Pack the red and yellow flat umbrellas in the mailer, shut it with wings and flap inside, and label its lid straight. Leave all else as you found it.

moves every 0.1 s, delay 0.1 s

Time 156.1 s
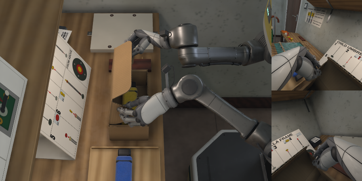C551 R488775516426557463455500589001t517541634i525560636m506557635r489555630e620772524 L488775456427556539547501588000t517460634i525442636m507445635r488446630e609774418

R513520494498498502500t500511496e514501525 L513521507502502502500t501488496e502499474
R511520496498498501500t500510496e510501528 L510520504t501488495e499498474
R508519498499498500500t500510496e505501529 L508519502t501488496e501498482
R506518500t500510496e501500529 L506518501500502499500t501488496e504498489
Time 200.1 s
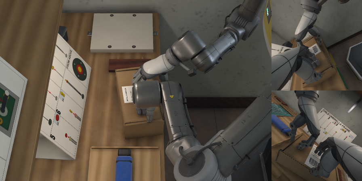C551 R511791487482598497403482485051t513517634i525584636m506585635r488585631e601772555 L507793463506599488517487402025t516468634i526427637m506427637r488430631e536715366

R512506489497500516500 L491486492i500502499m500488503
R508510491498500514500 L484483486i499503499m500500499
R502511494498500511500 L477483480m500511497
R497510496499499507500 L473485477500501500500i499502500m500513496
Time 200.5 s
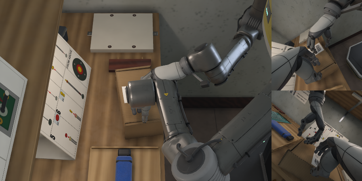C551 R513794483462592495409462486051t513517634i525584636m506585635r488585631e612772555 L501786457506599487517486402027t516468634i525430636m506421638r488430631e534707363

R493507498499499503500 L477490480
R489502497 L485494487
R488500497 L493496494m500502500
R488499497e486501497 Lm500501500
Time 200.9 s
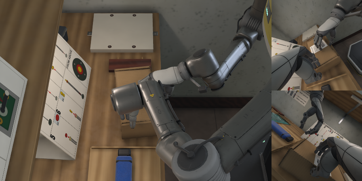C551 R509796482460591494410460485052t513516634i525584636m506585635r488585631e610772554 L494784451506599488516487402022t515468634i525431636m506430636r488430631e533702361

R489499497t500502500e485500497
R489500497e487500496
R491500498e490500496
R495500499e493500497
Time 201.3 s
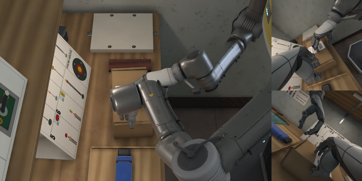C551 R504796480460591494410460485052t513516634i525584636m506585635r488585631e604773552 L493784451507599487516486402021t516468634i525431636m506431636r488430631e533701361

R498499500t500502500
Rt500502499
hold
Rt500502499
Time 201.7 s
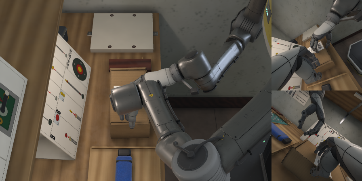C551 R503796480460591494410460485051t513517634i525584636m506585635r488585631e604773552 L493784451507599487516486402021t516468634i525431636m506431636r488430631e533701361

R502499501t500501500i500502500m500501500r500502500
R504494503t500498500i500504500m500504500r500504500
R506488508t500497500 L501499501
R508478517 L500499503
R509470527500501500500 L499500507500501500500
